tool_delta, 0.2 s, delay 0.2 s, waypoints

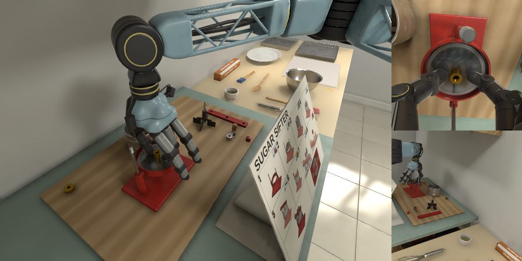R -102 387 372, 1 100 -1, 87 -2 -50, 32, tips 0 -28 175, 30 108 169, 0 27 178, -30 108 169. Camera 510, 1 64 77, 100 -1 0

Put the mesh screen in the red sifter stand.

R500500500501499500509t500491501i500516489m500501500r500516489
